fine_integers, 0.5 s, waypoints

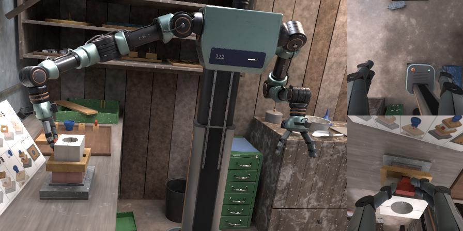R 311 -682 977, -1 24 -97, -96 -28 -6, 31, tips 0 -25 146, 12 19 146, -12 26 147. L 270 250 977, 30 0 -95, 0 -100 0, 126, tips 0 75 145, 12 -74 147, -12 -74 147. Base. Camera 1310 -355 1377, -96 9 -26, 7 99 10
31053,-68182,97690,-23677,17557,2277,3093,0,-2549,14587,1151,1888,14569,-1152,2620,14715,26993,24965,97713,-31037,-4,-4740,12610,0,7515,14544,1152,-7408,14653,-1152,-7409,14653,0,0,0

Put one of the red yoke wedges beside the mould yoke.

31083,-68120,96618,-23711,17553,2173,1565,0,-2071,14457,1152,1898,14564,-1152,1793,14510,27006,24964,97708,-31039,-5,-4743,12610,0,7516,14543,1151,-7410,14652,-1151,-7410,14652,-18,-21,0
